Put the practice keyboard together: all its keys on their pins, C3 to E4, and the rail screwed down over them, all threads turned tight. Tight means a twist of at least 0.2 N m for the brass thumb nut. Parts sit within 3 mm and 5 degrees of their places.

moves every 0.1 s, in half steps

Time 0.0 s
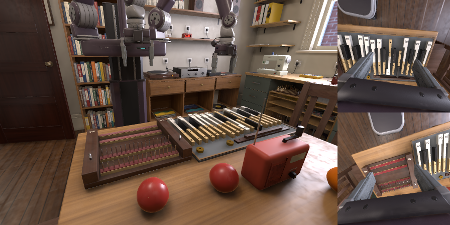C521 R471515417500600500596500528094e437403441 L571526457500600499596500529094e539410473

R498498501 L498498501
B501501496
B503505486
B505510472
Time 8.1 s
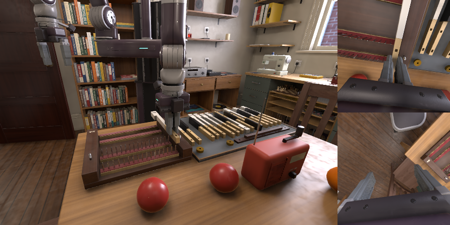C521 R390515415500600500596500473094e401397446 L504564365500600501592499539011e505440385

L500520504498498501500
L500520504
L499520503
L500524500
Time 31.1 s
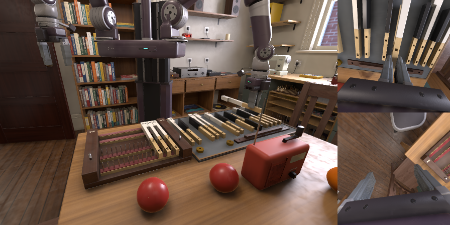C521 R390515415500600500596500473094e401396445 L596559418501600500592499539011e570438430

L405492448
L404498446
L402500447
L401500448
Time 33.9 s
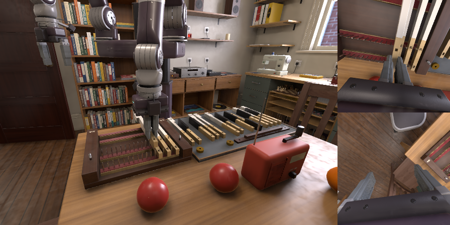C521 R389515415500600500596500473094e401396445 L487564358499600501592500540011e494444387

hold
hold
L501498502
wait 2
L503508501
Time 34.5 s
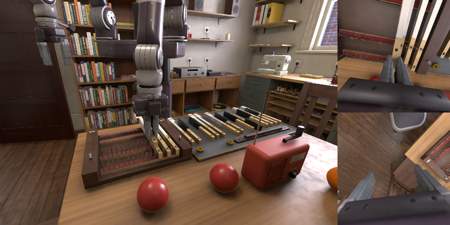C521 R390515415500600500596500473094e401396445 L487564358499600501592500540011e494444387

L503520501
L503524501
L501526502
L501528502
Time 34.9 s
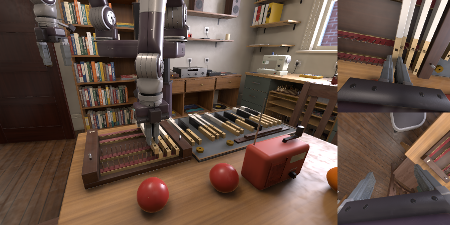C521 R390515415500600500596500473094e401396445 L488570358499600501592500540011e494449386

L500530504
L499520503
hold
L501502502
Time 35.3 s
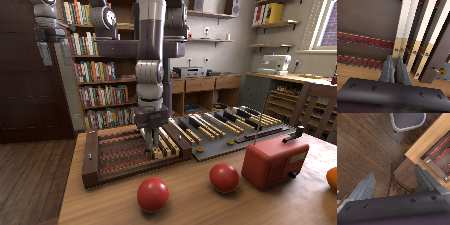C521 R389515415500600500596500473094e401396445 L487573358499600501592500540011e494453385

hold
L501502502503500501510
L501502502503500501507
hold
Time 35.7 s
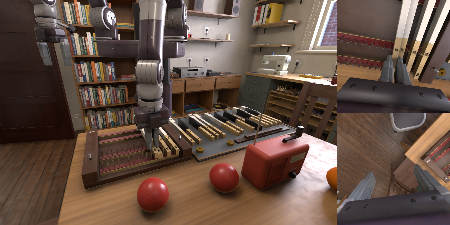C521 R389515415500600500596500473094e401396445 L487573358499600502592500540011e494453385

hold
hold
hold
L501496502
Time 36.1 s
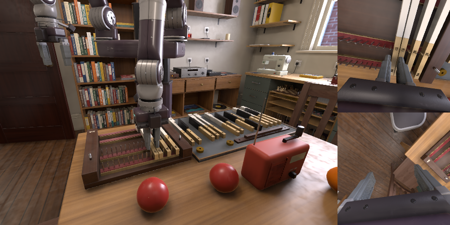C521 R389515415500600500596500473094e401396445 L487573358499600502592500540018e494453385

L504470503497500499500
L509442504
L536442522
L568462539499500498500
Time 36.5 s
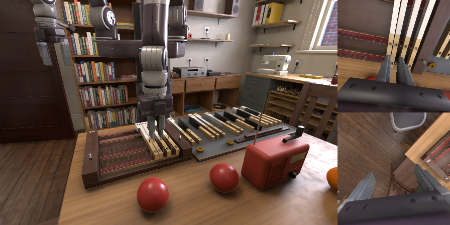C521 R389515415500600500596500473094e401396445 L493564361500600500592500540018e496444387

L589482548
L598494553
L600498553
L598498553
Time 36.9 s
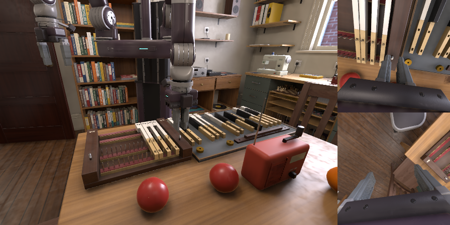C521 R390515415500600500596500473094e401396445 L513562371500600500592500540018e510439390

L598498553502500499500e579494522
L599498554e582496527
L599498554500500500500e581496530
L598498553e581498534
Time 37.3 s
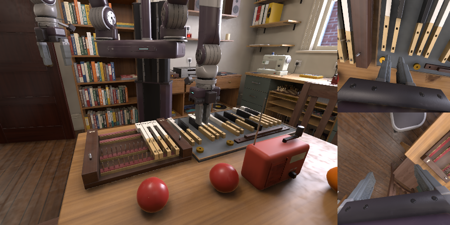C521 R390515415500600500596500473094e401396445 L534562382500600499592500539018e528437395

L598498553e580500540
L598496553
L599496554
L599498554
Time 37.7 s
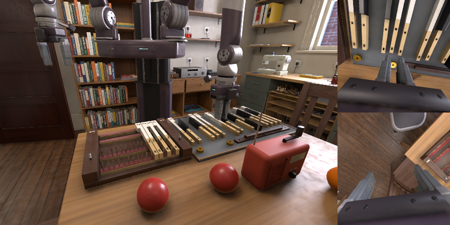C521 R390515415500600500596500473094e401396445 L555562393500600499592501539018e545437403

L600498553
L599498554502500499500
L599498554
L599498554
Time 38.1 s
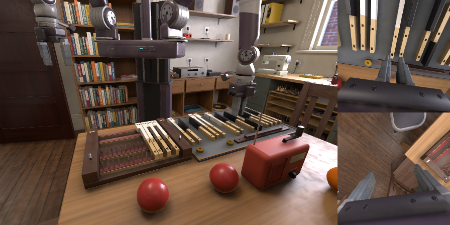C521 R390515415500600500596500473094e401396445 L576562403499600500592501539018e559438415

L599498554
L597498555
L599498554
L599498554
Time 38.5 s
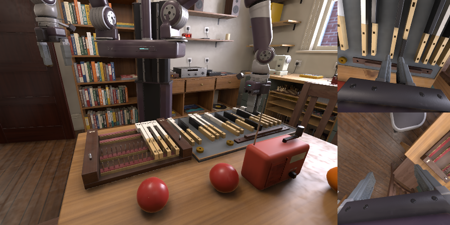C521 R390515415500600500596500473094e401396445 L597562414499600499592501539018e570442426

L599498554
L599498554
L599498554
L597500555
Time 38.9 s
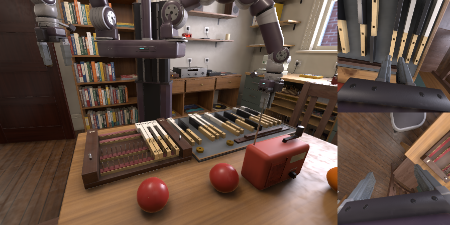C521 R390515415500600500596500473094e401396445 L618562425499600499592501539018e578448436

L593510553
L585524546
L561546534
L534558521503498496500
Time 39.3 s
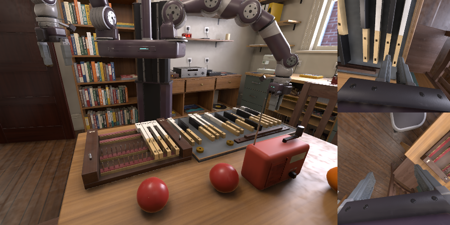C521 R390515415500600500596500473094e401396445 L634570433499600499592501539018e583463443

L512542510
L504514503501500497500
hold
hold
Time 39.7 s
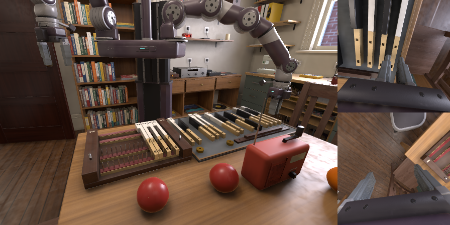C521 R390515415500600500596500473094e401396445 L635573434500600500592500539018e584470443

L497514499
L498530496500502500500
L498538496
L500534500
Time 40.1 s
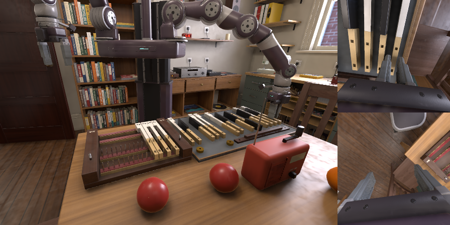C521 R390515415500600500596500473094e401396445 L635580433500600500592500539018e583476443

L498522501
hold
hold
hold
hold
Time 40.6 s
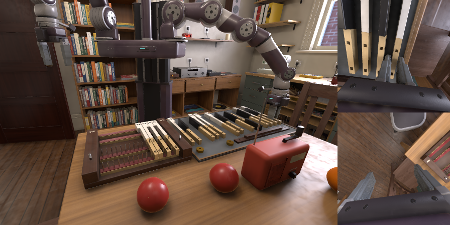C521 R390515415500600500596500473094e401396445 L635582433500600500592500539018e583480443

hold
hold
L498496501
hold
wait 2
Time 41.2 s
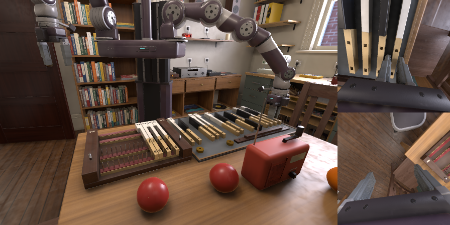C521 R390515415500600500596500473094e401396445 L635581433500600500592500539018e583479443

L498498501500500500482
hold
hold
hold
L498480501
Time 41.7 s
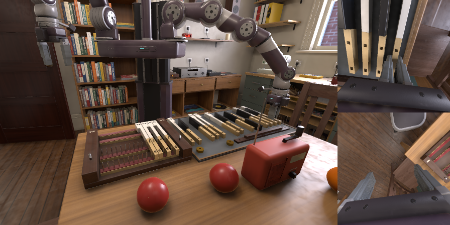C521 R390515415500600500596500473094e401396445 L635581433500600500592500539011e583480443

L498448501
L492420497
L483408493
L464418483
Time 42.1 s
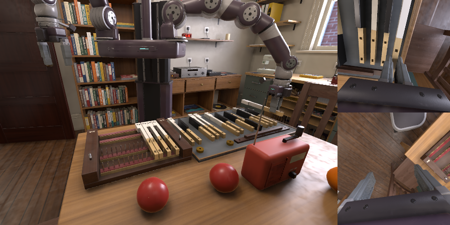C521 R390515415500600500596500473094e401396445 L634570433501600500592499539011e583463442

L436442468
L411468456
L401486450
L399496449
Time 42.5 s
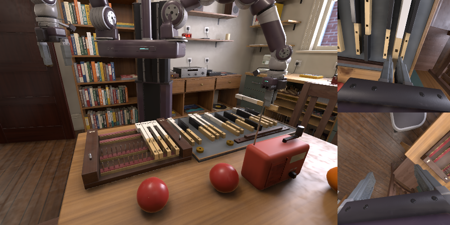C521 R390515415500600500596500473094e401396445 L617560424501600501592499539011e577447436

L400498451
L400498451498500501500
L397500450
L397500450
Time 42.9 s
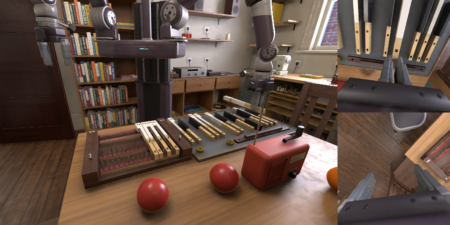C521 R390515415500600500596500473094e401396445 L599560415501600500592499539011e569440426

L400498451
L400498451
L400498451
L400500451
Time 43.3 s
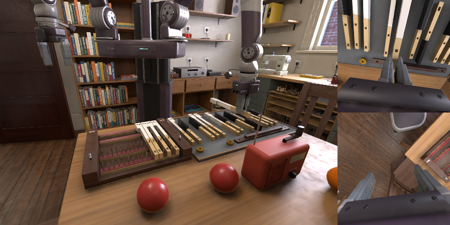C521 R390515415500600500596500473094e401396445 L575560403501600501592499539011e559437416

L400500451
L398498452
L398498452
L398500452
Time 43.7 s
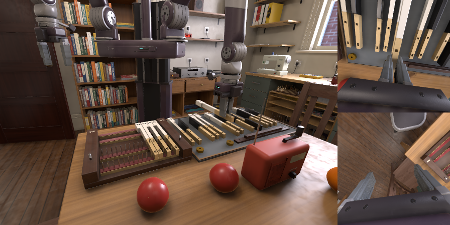C521 R390515415500600500596500473094e401396445 L554560392501600501592499539011e544435405

L398500452
L399500454
L401500453
L400500451
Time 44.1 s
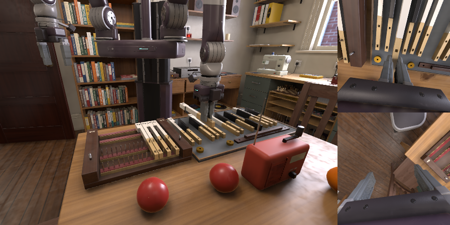C521 R390515415500600500596500473094e401396445 L533561382501600501592499539011e528436397

L398500452
L399500454
L401500453
L401498450
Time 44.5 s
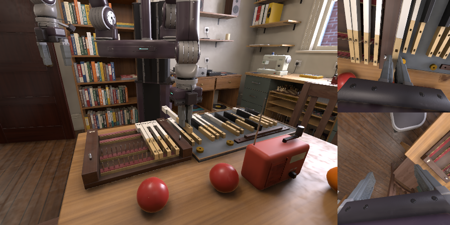C521 R390515415500600500596500473094e401396445 L512561371501600501592499539011e511437392

L400498451
L400500451498500501500
L401500450
L411508456499500503500
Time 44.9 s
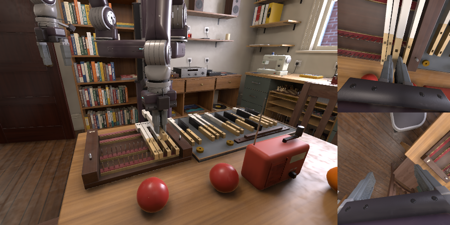C521 R390515415500600500596500473094e401396445 L491561360501600500592499539011e496441389

L429520467502500504500
L456522480
L480510492
L496502500499500503500
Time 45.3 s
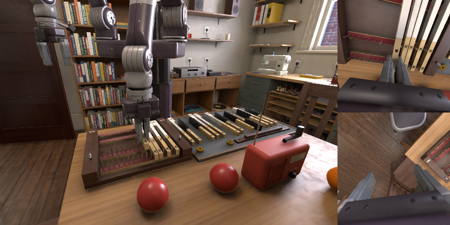C521 R389515415500600500596500473094e401396445 L481565355500600501592499539011e490447388

L501498502
hold
hold
L501508502
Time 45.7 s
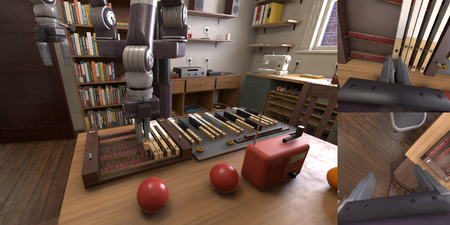C521 R390515415500600500596500473094e401396445 L481565355499600501592500539011e490447388

L503516501
L503520501
L501520502
L501522502
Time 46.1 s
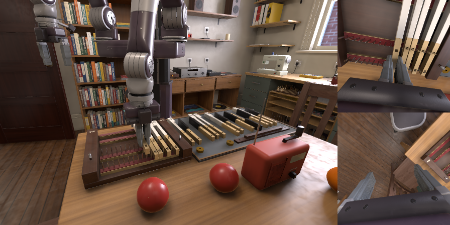C521 R389515415500600500596500473094e401396445 L481569355499600502592500539011e490451387

L501524502
L501528502
L501528502
L501518502
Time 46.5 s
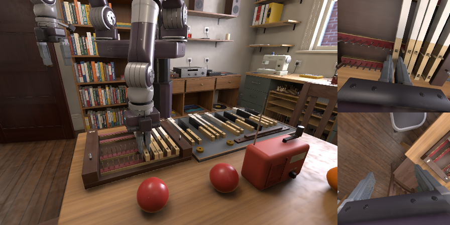C521 R389515415500600500596500473094e401396445 L481575355499600502592500539011e490457386

hold
hold
hold
L501502502500498500510
